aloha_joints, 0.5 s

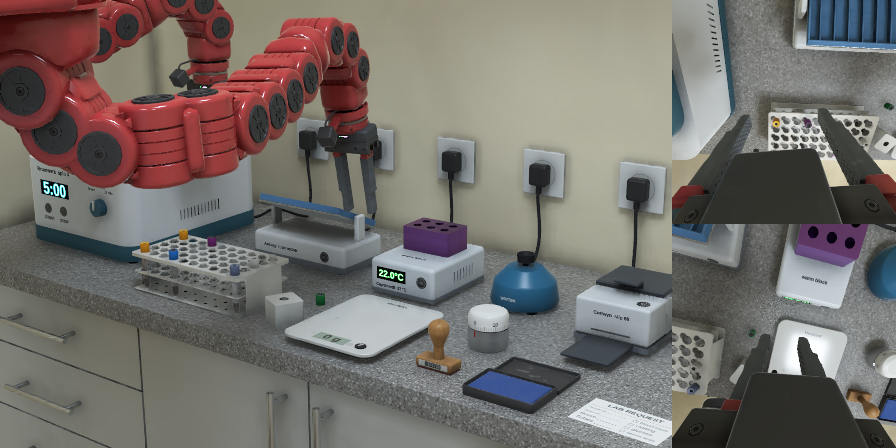R joints 57 31 -36 5 1 -33 7, 703 -201 1088, 19 0 -98, 14 -99 3, 32. L joints 15 34 -12 2 5 -37 17, 719 146 1125, 0 0 -100, 14 -99 0, 80. Torso joints 771. Camera -715 -1274 1570, 75 60 -28, 62 -79 -2
[0.270, 0.595, -0.202, 0.043, 0.094, -0.647, 0.297, 1.00, 0.997, 0.547, -0.623, 0.086, 0.014, -0.582, 0.118, 0.41, 0.771]

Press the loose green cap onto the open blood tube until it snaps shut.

[0.267, 0.595, -0.201, 0.044, 0.093, -0.647, 0.296, 1.00, 0.868, 0.399, -0.647, 0.190, -0.460, -0.661, 0.033, 0.41, 0.770]
